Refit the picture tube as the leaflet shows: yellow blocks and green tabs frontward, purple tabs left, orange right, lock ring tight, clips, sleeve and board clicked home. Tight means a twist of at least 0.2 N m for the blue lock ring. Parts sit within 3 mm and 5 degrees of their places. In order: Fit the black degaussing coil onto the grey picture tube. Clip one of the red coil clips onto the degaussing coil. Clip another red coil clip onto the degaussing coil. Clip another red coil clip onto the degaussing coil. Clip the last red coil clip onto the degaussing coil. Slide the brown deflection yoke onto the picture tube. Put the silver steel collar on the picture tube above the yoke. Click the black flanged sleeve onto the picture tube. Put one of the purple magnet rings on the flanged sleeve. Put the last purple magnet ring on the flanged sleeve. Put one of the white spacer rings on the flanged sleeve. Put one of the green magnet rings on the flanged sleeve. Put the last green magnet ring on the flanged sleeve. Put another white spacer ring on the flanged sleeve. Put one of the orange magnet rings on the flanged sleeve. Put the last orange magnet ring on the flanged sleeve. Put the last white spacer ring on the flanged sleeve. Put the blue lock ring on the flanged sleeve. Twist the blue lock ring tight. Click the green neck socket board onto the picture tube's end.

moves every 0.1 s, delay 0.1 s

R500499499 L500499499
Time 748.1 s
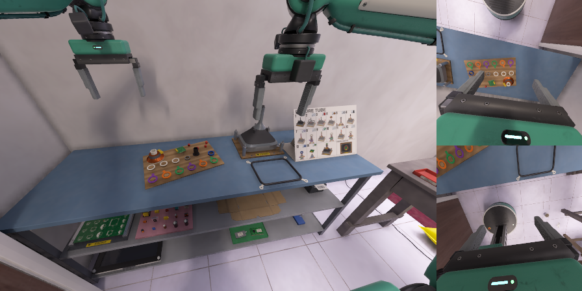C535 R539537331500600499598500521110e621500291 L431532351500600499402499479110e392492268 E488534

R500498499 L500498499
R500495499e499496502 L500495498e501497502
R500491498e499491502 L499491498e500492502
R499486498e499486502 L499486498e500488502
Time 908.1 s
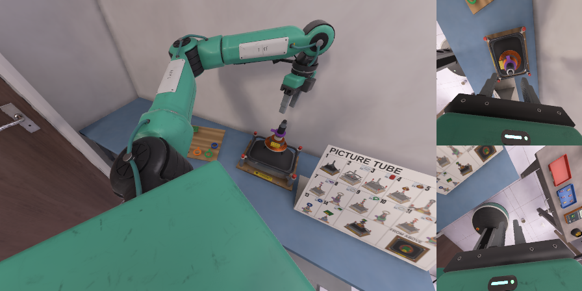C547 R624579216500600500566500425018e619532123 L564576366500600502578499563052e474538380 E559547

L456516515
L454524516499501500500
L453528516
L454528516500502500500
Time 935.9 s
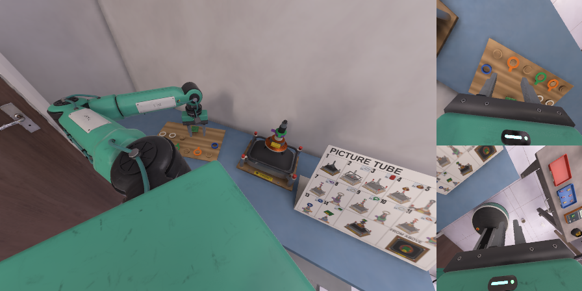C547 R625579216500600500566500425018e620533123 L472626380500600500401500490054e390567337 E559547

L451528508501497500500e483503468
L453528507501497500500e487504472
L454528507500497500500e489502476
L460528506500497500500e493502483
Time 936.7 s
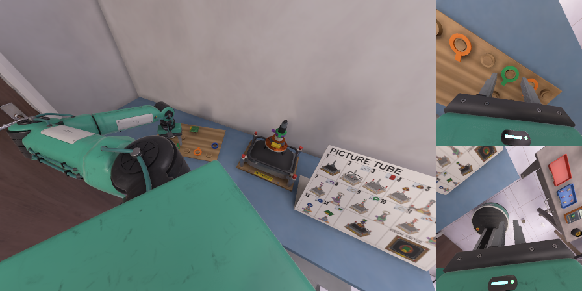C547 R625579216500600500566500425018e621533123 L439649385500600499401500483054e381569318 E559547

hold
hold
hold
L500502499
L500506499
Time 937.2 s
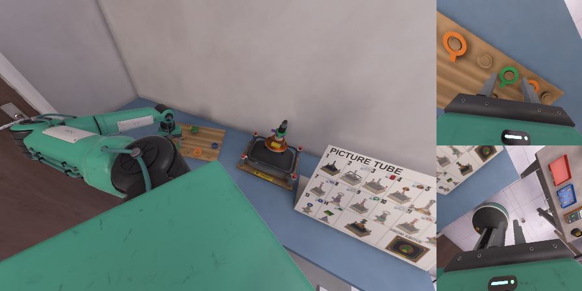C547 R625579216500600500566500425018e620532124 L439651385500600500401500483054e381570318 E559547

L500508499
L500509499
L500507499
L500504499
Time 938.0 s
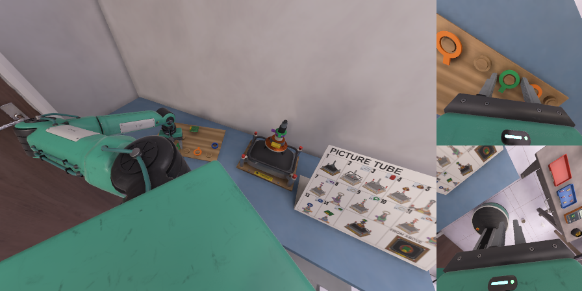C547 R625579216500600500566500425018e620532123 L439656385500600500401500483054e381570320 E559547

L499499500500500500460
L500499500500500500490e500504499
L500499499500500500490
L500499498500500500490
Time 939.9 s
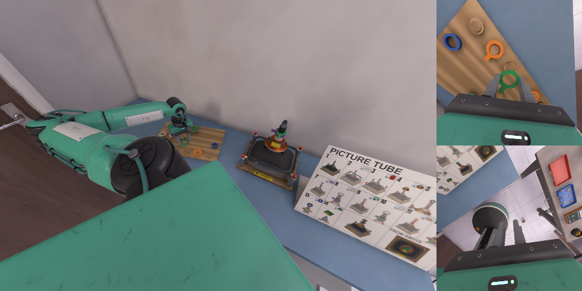C547 R625579216500600500566500425018e620533123 L458640382500600500417500444041e385572327 E559547

L530483494500481500500
L530483494500481499500
L529484494500481499500e513502520
L529483494500481500500e516501523
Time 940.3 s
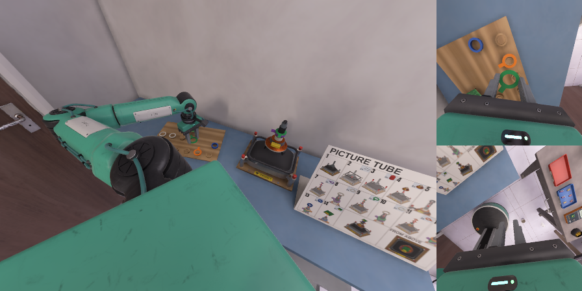C547 R625579216500600500566500425018e620533123 L469634380500600500433500426041e388571333 E559547

L529483494499481500500e516497524
L529483494499481500500e517496524
L529483494500481500500e517497523
L530483494500481500500
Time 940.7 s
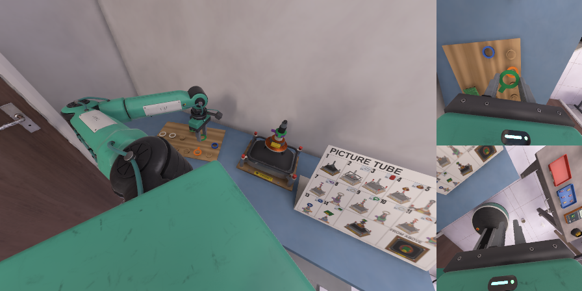C547 R625579216500600500566500425018e620533123 L483626378500600500459500409041e397570345 E559547

L530483494500481500500
L530483494500481499500
L529483494500481499500
L528483494500481500500
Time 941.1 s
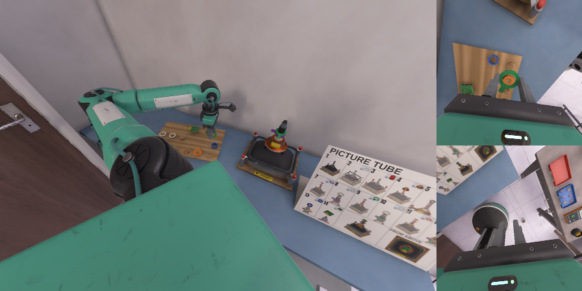C547 R625579216500600500566500425018e620533123 L496620376500600500486500401041e405566355 E559547

L529483494500481500500
L529483494500481500500
L529483494500481500500
L529483494500481500500
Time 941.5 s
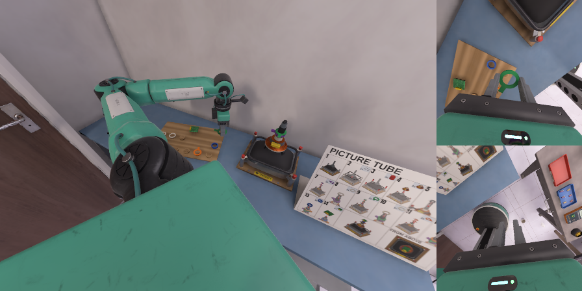C547 R625579216500600500566500425018e620533123 L508613374500600500514500401041e416561364 E559547

L530483494500481499500
L530482494500481499500
L529483494500481500500
L529483494500481500500
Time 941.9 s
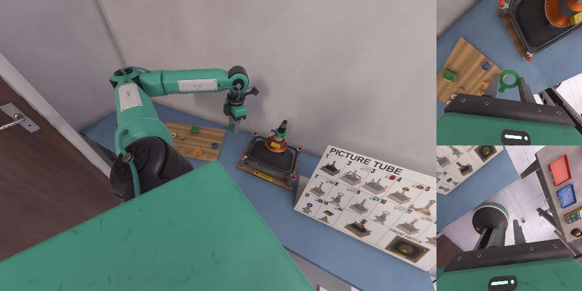C547 R625579216500600500566500425018e620533123 L519607372500600500538500407041e424557369 E559547

L529483494500481500500
L529483494500481500500e533483512
L530483494500481500500e533482511
L529483494500481499500e532481508
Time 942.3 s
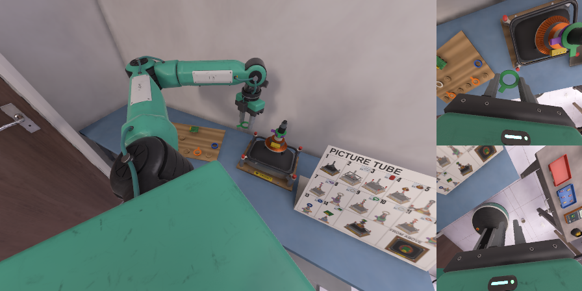C547 R625579216500600500566500425018e620533123 L532601370500600500562500421041e437551375 E559547

L529483494500481499500e532484507
L529483494500481500500e533483506
L529483494500481500500
L529483494500481500500
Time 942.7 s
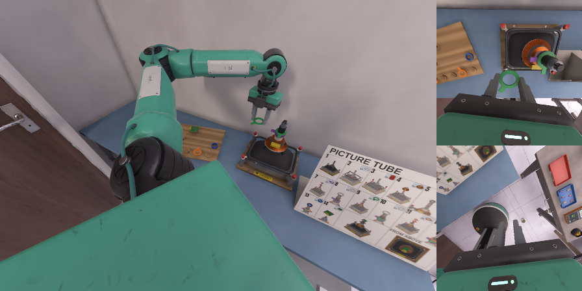C547 R625579216500600500566500425018e620532123 L544594368500600500581500442041e450543378 E559547

L529482494500481499500
L529483493500481500500
L529483494500481500500
L529485494500481500500
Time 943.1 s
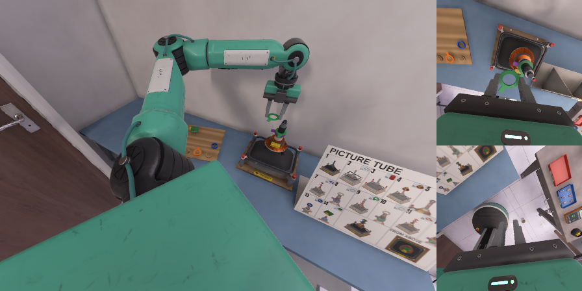C547 R624579216500600500566500425018e620532123 L557587366500600500594500467041e463537379 E559547

L525493495501484499500
L520502496501487499500
L512509497500491500500
L505511499
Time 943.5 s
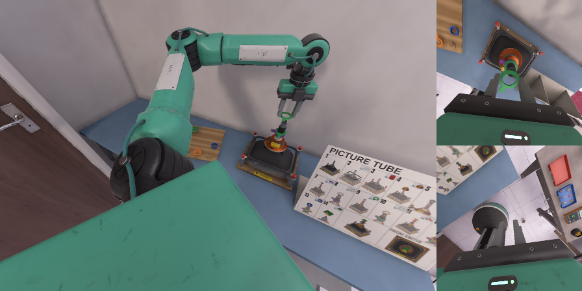C547 R624579216500600500566500425018e619532123 L567585365500600501599500488041e474533379 E559547

L500508499
L499502500500500499500
hold
L499499499
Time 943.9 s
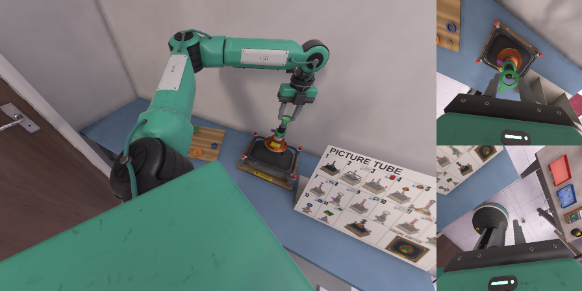C547 R624579216500600500566500425018e620532123 L568588364500600500600500490041e476534379 E559547

hold
hold
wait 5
L499503500500499502500
L499508500
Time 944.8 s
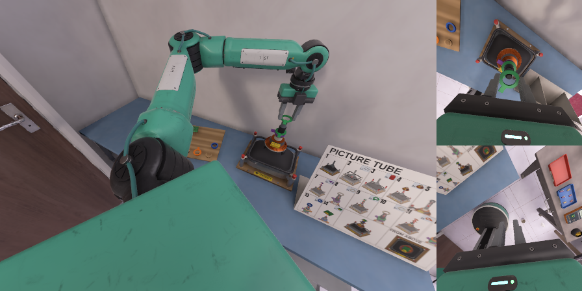C547 R624579216500600500566500425018e620532123 L568588364500600500600500490041e475534379 E559547

L499514500500499502500
L498518500e504502500
L498517500e503501500
L499512499e502504501
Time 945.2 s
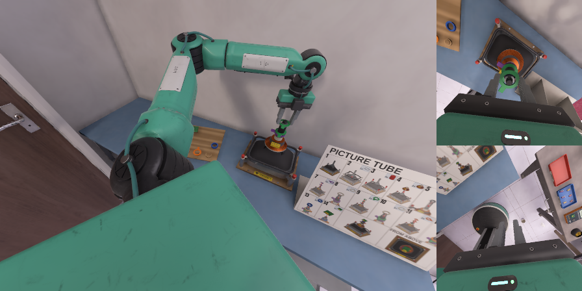C547 R624579216500600500566500425018e619532123 L568595365497600500600503491041e477535379 E559547

L499509499
L499506500
L499503500
hold
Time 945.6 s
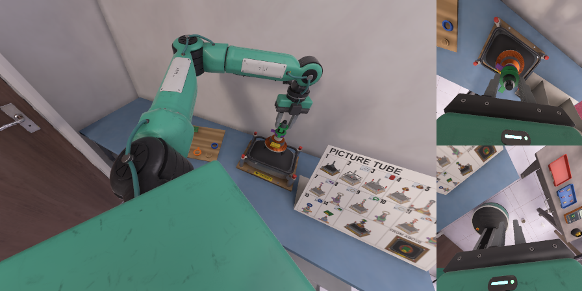C547 R624579216500600500566500425018e620533123 L568599365498600500600502491041e477537380 E559547

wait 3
L499503499
L499507499
L499510500
L499510500
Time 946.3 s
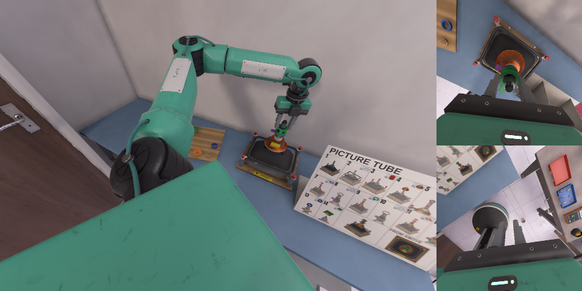C547 R624579216500600500566500425018e620533123 L568600365498600500600502491041e477537380 E559547

L499508500
L499505500
L499502500
L499500499501500500513
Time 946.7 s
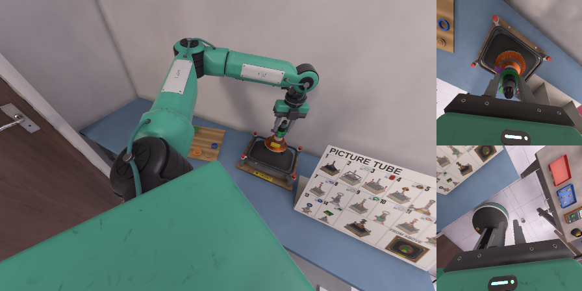C547 R624579216500600500566500425018e620533123 L568604365498600500600502491041e477539380 E559547

hold
hold
hold
hold
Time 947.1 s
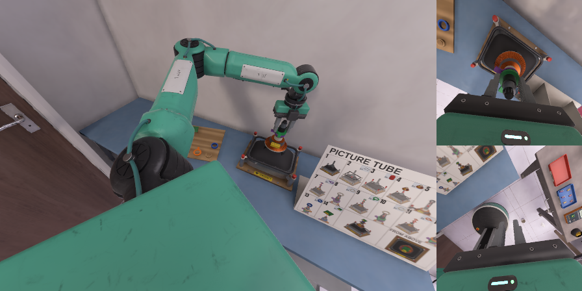C547 R624579216500600500566500425018e620533123 L568604365498600501600502491041e477539380 E559547

hold
hold
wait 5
L498500500
hold
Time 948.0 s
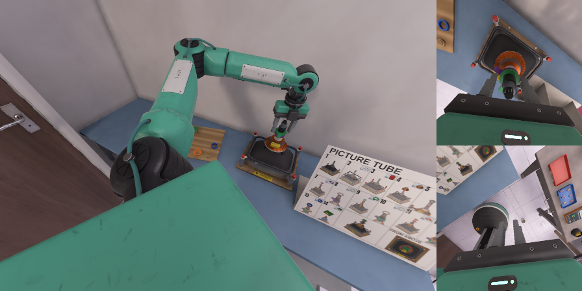C547 R624579216500600500566500425018e620533123 L568604365498600501600502491054e477539380 E559547

hold
hold
L499492499
L499484499
